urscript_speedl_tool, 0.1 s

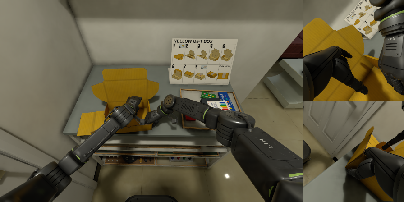R -1 684 372, -7 100 -2, -97 -8 -21, 4, tips 15 35 104, 18 51 104, 3 51 104, -11 50 101, -23 49 91. L -69 583 434, 5 93 36, -26 36 -90, 61, tips 12 10 103, 13 -89 104, 5 -36 62, -8 -34 55, -18 -33 50. Base. Camera 1457, 0 78 63, 100 0 0

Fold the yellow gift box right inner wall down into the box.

speedl(in_tool([-0.001, -0.002, -0.004, 0.00, 0.00, 0.00]), a=5) # right
rq_move(255) # right
set_thumb([0.000, 0.000, 0.000]) # right
set_index([0.000, 0.000, 0.000]) # right
set_middle([0.000, 0.000, 0.000]) # right
set_ring([0.000, 0.000, 0.000]) # right
set_little([0.000, 0.000, 0.000]) # right
speedl(in_tool([0.036, 0.124, -0.047, -0.15, -0.22, -0.65]), a=5) # left
rq_move(63) # left
set_thumb([0.000, 0.000, 0.000]) # left
set_index([0.000, 0.000, 0.000]) # left
set_middle([0.000, 0.000, 0.000]) # left
set_ring([0.000, 0.000, 0.000]) # left
set_little([0.000, 0.000, 0.000]) # left
set_base([0.000, 0.000, 0.00])
